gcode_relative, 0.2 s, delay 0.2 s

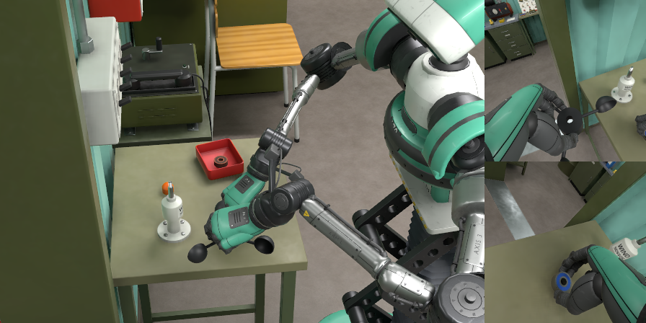R 424 -81 15, 0 0 -100, 88 48 0, 28, tips 15 27 124, 24 70 125, 6 70 125, -10 40 62, -21 39 56. L 482 140 209, -2 -42 -91, -100 1 1, 26, tips 15 -20 124, 15 -75 125, 6 -46 63, -10 -43 56, -22 -42 51. Base. Camera 588 1137 1176, -10 -78 -62, -99 14 0

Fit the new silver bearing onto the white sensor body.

T1 G91 G1 X0.3 Y0.1 Z8.6 A0.1 B-0.6 C0.0 S13.2
T1 M100 (thumb) -0.9 -3.2 2.5
T1 M100 (index) 0.6 1.4 1.1
T1 M100 (middle) -0.1 1.4 1.0
T1 M100 (ring) 0.1 0.5 -1.3
T1 M100 (little) -0.3 0.0 -1.4
T2 G91 G1 X0.0 Y0.0 Z0.0 A0.0 B0.0 C0.0 S10.1
